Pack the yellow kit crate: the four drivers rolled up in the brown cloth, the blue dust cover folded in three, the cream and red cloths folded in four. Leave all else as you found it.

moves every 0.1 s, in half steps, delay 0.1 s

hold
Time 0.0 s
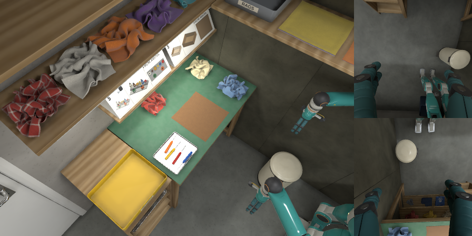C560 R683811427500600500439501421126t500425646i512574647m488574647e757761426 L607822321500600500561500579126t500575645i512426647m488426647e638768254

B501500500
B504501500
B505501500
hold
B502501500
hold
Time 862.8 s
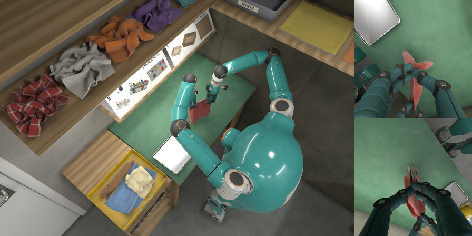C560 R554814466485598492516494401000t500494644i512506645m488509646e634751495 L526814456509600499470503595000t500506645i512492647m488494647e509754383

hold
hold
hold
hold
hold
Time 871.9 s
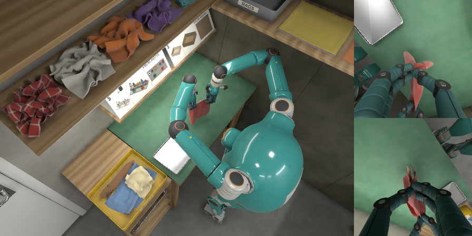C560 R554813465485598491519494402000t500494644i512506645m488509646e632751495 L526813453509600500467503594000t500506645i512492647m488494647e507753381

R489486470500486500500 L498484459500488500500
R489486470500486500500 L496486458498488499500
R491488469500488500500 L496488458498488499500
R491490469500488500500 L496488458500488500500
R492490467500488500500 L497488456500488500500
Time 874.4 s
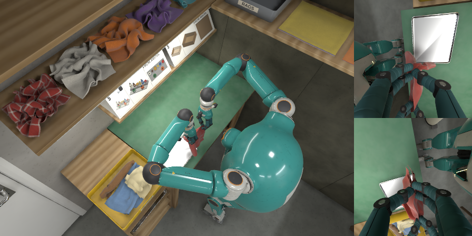C560 R543806416501598481567485427000t500494644i512506645m488509646e592750483 L523806394516599497427514567000t500506645i512492647m488494647e483745329

R496500460500492497500 L500500456497492498500
R496500460497492498500 L500500456497492498500
R495500462497492498500 L500500458497494498500
R496500468500492497500 L500500466497496498500
R498500476 L500500476498496499500
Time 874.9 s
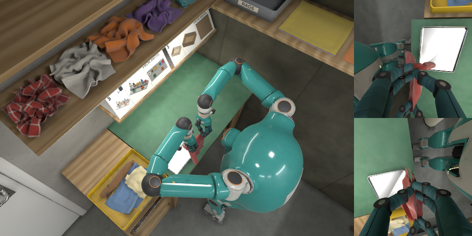C560 R541806405505598480572482433000t500494644i512506645m488509646e584750477 L523806382518598496423517562000t500506645i512492647m488495647e483745317

R498500489498498499500 L499500487
R500500497
L500500500498500499500
hold
hold
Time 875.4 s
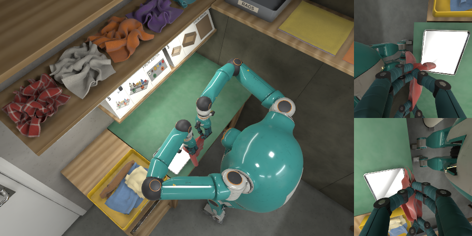C560 R541806403507598480573481434000t500494644i512506645m488509646e581750475 L523805379519598496423518561000t500506645i512493647m488495647e483744313

hold
hold
hold
B500503500
B500506500
B499509500
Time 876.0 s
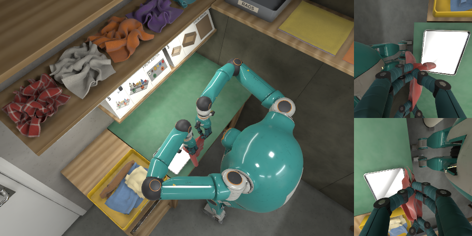C560 R541806403506598479573481434000t500494644i512506645m488509646e581750475 L523805379519598495423518561000t500506645i512493647m488495647e483744313

B499512500
B499515500
B499517500
B499520500
B499522500
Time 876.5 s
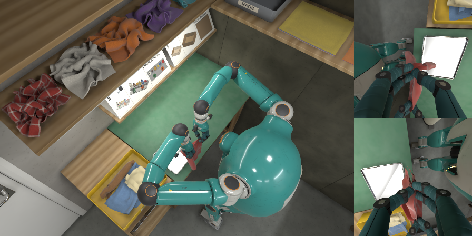C560 R537806397507598480573481434000t500494644i512506645m488509646e577750469 L519805373519598496423518561000t500506645i512493647m488495647e479744307

B499525500
B499527500
B498529500
B498531500
B498533500
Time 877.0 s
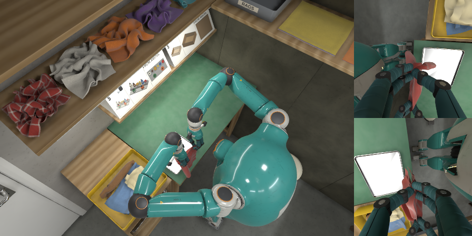C560 R529806386507598480573481434000t500494644i512506645m488509646e569750458 L511805362519598496423518561000t500506645i512493647m488495647e471744296

B498535500
B498536501
B498537501
B498538500
B498539500
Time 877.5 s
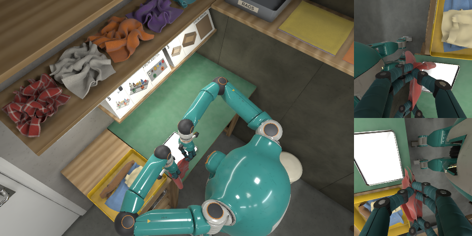C560 R518806370507598480573481434000t500494644i512506645m488509646e558750442 L500805346519598496422518561000t500506645i512493647m488495647e460744280

B498539500
B498539500
B498539500
B498539500
B497539500
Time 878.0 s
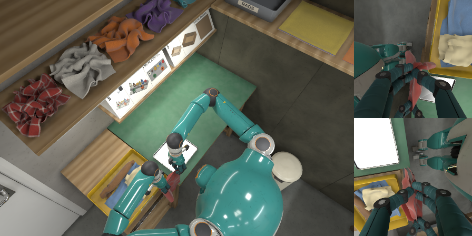C560 R506806352507598480573481434000t500494644i512506645m488509646e546750424 L488805328519598496422518561000t500506645i512493647m488495647e448744262

B497538500
B498537500
B498536500
B498535500
B498533500
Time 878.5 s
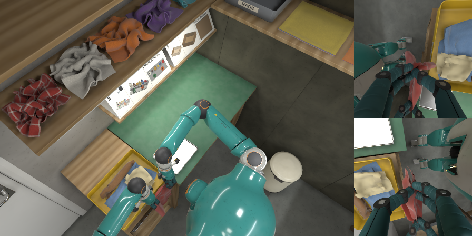C560 R494806335507598480573481434000t500494644i512506645m488509646e534750407 L476805311519598496422518561000t500506645i512493647m488495647e436744245

B499531501
B499529501
B498527500
B498525500
B499523500
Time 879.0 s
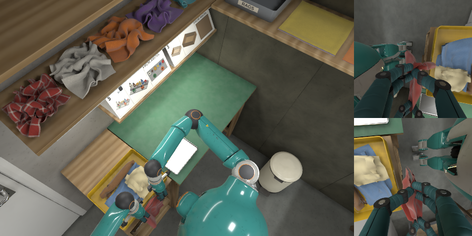C560 R484806321507598480573481434000t500494644i512506645m488509646e524750393 L466806297519598496422518561000t500506645i512493647m488495647e426744231

B499521500
B499518500
B499515500
B499511500
B500508500
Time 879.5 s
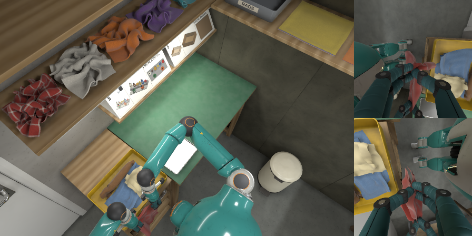C560 R478806312507598480573481434000t500494644i512506645m488509646e518750384 L460806288519598496422518560000t500506645i512493647m488495647e420744222

B500506500
hold
hold
hold
hold
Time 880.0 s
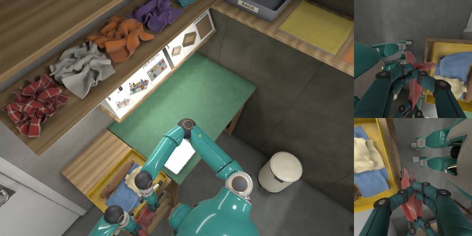C560 R477806310507598480573481434000t500494644i512506645m488509646e516750382 L459806286519598496422518560000t500506645i512493647m488495647e419744220

hold
hold
hold
hold
hold
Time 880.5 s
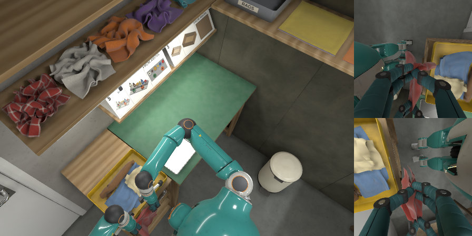C560 R477806310507598480573481434000t500494644i512506645m488509646e517750382 L459805286519598496422518560000t500506645i512493647m488495647e419744220

hold
hold
hold
hold
hold
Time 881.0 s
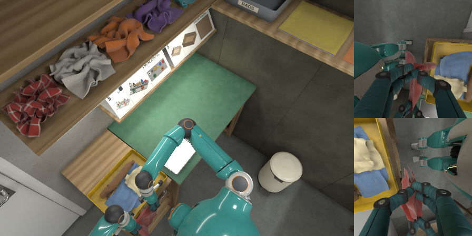C560 R477806310507598480573481434000t500494644i512506645m488509646e517750382 L459805286519598496422518560000t500506645i512493647m488495647e419744220

hold
hold
hold
hold
hold
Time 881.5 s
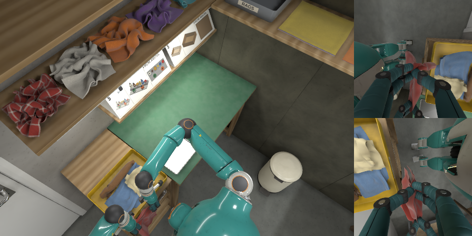C560 R477806310507598480573481434000t500494644i512506645m488509646e517750382 L459805286519598496422518560000t500506645i512493647m488495647e419744220

hold
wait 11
R502504497498500499500 L502506497498500499500
R506510495498500496500 L506512495498500496500
R510518493496500495500 L509518491496500495500
R511522491496500495500 L510522490496500495500
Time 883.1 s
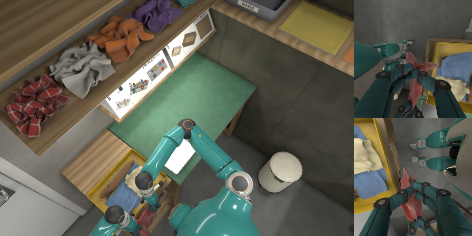C560 R478807309508597478573479434000t500494644i512506645m488509646e516751382 L460807286521598495423520560000t500506645i512493647m488495647e419745220

R511526488495500494500 L510526490495502494500
R511526488493498493500 L510526490494502491500
R509528491493498493500 L507528493494500491500
R506528495494500491500 L505530494495500494500
R501530498496500492500 L502530497495500494500
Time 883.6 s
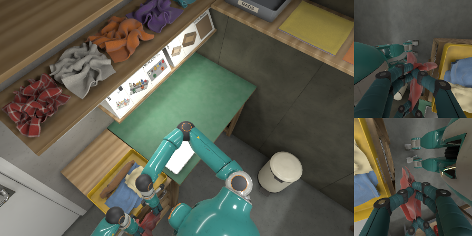C560 R481814306515595473571471436000t500494644i512506645m488509646e516757382 L462814283528596489425528560000t500506645i512493647m488495647e418750221

R500530500495500494500 L500530500494500491500
R499530502493500493500 L497530500494500491500
R496530502493500493500 L497530500495500494500
R496530502495498494500 L495530504495500494500
R495530504495498494500 L495530504495500494500
